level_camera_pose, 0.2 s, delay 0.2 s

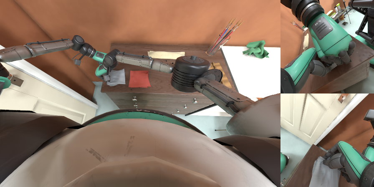R -223 537 317, 5 100 0, -100 5 8, 0, tips 15 35 126, 21 50 126, 4 50 127, -13 48 122, -28 49 109. L -217 538 400, 5 100 -1, -100 5 8, 0, tips 14 -35 125, 21 -50 126, 3 -51 125, -13 -47 122, -28 -49 109. Base. Head 6 66. Camera 720, 0 92 38, 100 0 0
R444634329505600500400505508000t500500500i500500500m500500500r500500500l500500500 L446634350505600499400505508000t500500500i500500500m500500500r500500500l500500500 B500500500 E500500

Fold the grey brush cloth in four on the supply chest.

R442636329505600500400505508000t501516495i499492497m501494498l500501500 L444636350505600498400505508000t502487496i499506497m500503498
